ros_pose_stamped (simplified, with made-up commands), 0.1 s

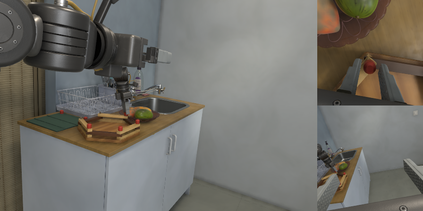R 589 -252 1287, 52 85 -9, 85 -52 0, 110. L 576 593 935, 19 7 -98, 37 -93 0, 30. Base. Camera 568 -764 1311, 13 96 -24, 99 -11 9
right_pose: {position: {x: 0.5889, y: -0.2518, z: 1.2873}, orientation: {x: -0.644, y: -0.358, z: -0.590, w: 0.331}}
right_gripper: {position: 0.1100}
left_pose: {position: {x: 0.5761, y: 0.5930, z: 0.9348}, orientation: {x: -0.976, y: -0.190, z: -0.103, w: 0.018}}
left_gripper: {position: 0.0304}
base: {forward: 0.0000, left: 0.0000, turn_left: 0.000}

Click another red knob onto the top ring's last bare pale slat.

right_pose: {position: {x: 0.5886, y: -0.2520, z: 1.2873}, orientation: {x: -0.644, y: -0.358, z: -0.590, w: 0.331}}
left_pose: {position: {x: 0.5787, y: 0.5853, z: 0.9458}, orientation: {x: -0.980, y: -0.191, z: -0.060, w: 0.012}}
